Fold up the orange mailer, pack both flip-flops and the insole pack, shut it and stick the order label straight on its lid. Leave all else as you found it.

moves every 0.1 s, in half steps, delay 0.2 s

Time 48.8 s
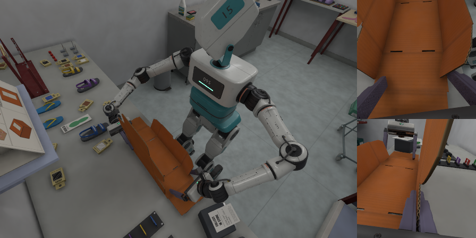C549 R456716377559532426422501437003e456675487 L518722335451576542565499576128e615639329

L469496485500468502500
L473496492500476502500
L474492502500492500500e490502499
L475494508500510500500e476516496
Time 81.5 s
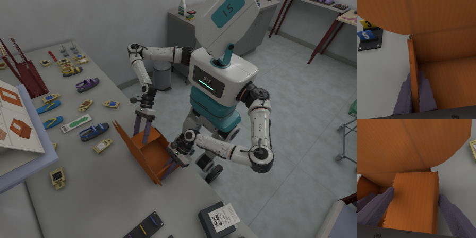C549 R464702383485573433443549566096e449642497 L496721340449574456435500576009e590649330

R504490498487498483500
hold
hold
hold
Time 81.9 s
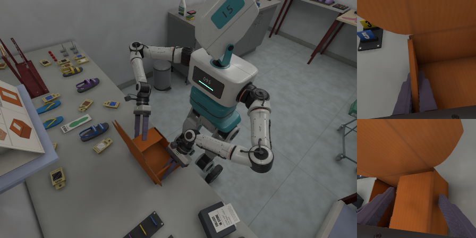C549 R465700383498566425450564558096e450644506 L496721340449574456435500576009e590649330

R496508502502500504482
R491512507505502508466
R489514509507504511500
R489512507505504510460
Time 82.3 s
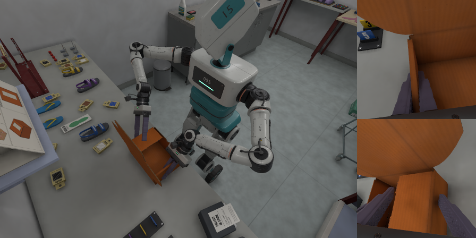C549 R464700383496567425448563559095e450644506 L496721340449574456435500576009e590649330

R492510505503502510479
R494508503503502510500
R494510501507502511500
R496510498511502513500
